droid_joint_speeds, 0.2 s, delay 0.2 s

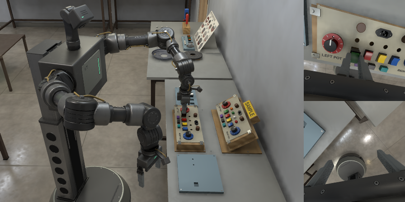R joints 115 46 -125 96 -72 15 -25, 535 -404 179, 0 0 -100, -32 -95 0, 110. L joints 98 21 -117 83 -67 10 -15, 586 205 93, 0 0 -100, 22 -98 0, 18. Torso joints 738. Camera 738 -1207 1069, -20 82 -54, 97 24 0

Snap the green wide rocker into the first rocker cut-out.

[0.00, 0.00, 0.00, 0.00, 0.00, 0.00, 0.00, 0.00, -0.04, -0.01, -0.01, -0.03, 0.02, -0.02, -0.02, 1.00, 0.000]
